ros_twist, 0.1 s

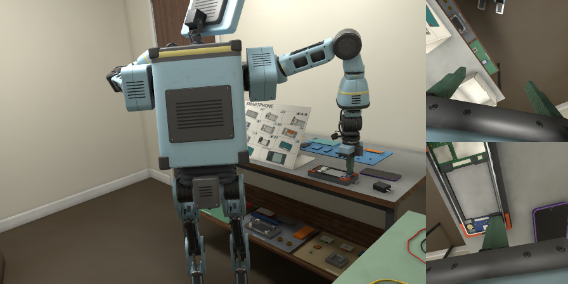R -48 -587 37, 1 -1 -100, 69 -72 1, 0. L 400 164 364, 0 0 -100, 0 100 0, 110. Base. Camera -1405 -126 613, 96 7 -29, 4 -100 -9

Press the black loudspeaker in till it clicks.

right_twist: {linear: {x: 0.000, y: 0.000, z: 0.079}, angular: {x: 0.00, y: 0.00, z: 0.00}}
right_gripper: {position: 0.000}
left_twist: {linear: {x: 0.000, y: 0.000, z: 0.000}, angular: {x: 0.00, y: 0.00, z: 0.00}}
left_gripper: {position: 0.110}
cmd_vel: {linear: {x: 0.000, y: 0.000}, angular: {z: 0.00}}
